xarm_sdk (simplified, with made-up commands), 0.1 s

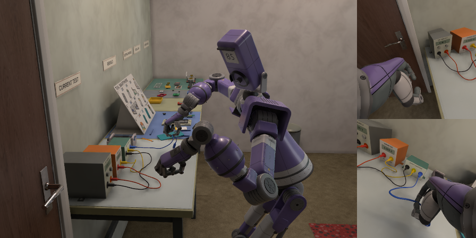R 439 -208 1027, 1 17 -99, 100 -9 -1, 0, tips 18 38 106, 19 52 108, 6 45 63, -10 43 56. L 431 393 1101, 5 -28 -96, -98 -17 0, 12, tips 17 -28 107, 17 -66 107, 6 -44 74, -10 -40 66. Base. Camera 390 1533 1667, 1 -96 -29, -100 0 -2
right.set_servo_cartesian([439.4, -208.4, 1026.8, -179.6, -9.9, 84.7])
right.set_gripper_position(0)
right.move_thumb(18.0, 37.5, 106.5)
right.move_index(19.0, 51.9, 108.4)
right.move_middle(6.4, 44.9, 62.7)
right.move_ring(-10.0, 43.0, 55.6)
left.set_servo_cartesian([431.5, 393.0, 1101.0, -179.9, -16.8, -80.0])
left.set_gripper_position(105)
left.move_thumb(17.2, -28.0, 106.8)
left.move_index(17.4, -66.0, 107.5)
left.move_middle(6.0, -43.7, 74.2)
left.move_ring(-9.8, -40.4, 66.0)
base.move(0.0, 0.0, 0.0)

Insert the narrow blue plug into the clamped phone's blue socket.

right.set_servo_cartesian([436.0, -187.8, 1002.4, -179.8, -10.2, 87.2])
right.move_thumb(18.5, 44.1, 103.5)
right.move_index(20.2, 44.9, 104.4)
right.move_middle(6.4, 44.6, 63.3)
right.move_ring(-10.0, 42.8, 55.8)
left.set_servo_cartesian([431.8, 393.0, 1100.8, -179.9, -16.8, -80.0])
left.set_gripper_position(106)
left.move_thumb(17.9, -27.2, 107.3)
left.move_index(17.7, -66.5, 107.9)
left.move_middle(6.1, -43.8, 73.7)
left.move_ring(-9.8, -40.4, 66.1)
base.move(0.1, 0.0, 0.0)
